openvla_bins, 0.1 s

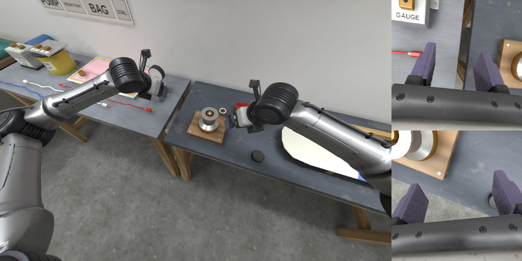R 161 -27 484, -13 20 97, 98 -12 16, 94. L -153 -164 550, 23 -7 97, 93 30 -20, 56. Base. Head 21 57. Camera 533, 0 -54 -84

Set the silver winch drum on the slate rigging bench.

115 117 130 141 123 123 254 128 128 128 128 128 128 152 128 128 128 128 128
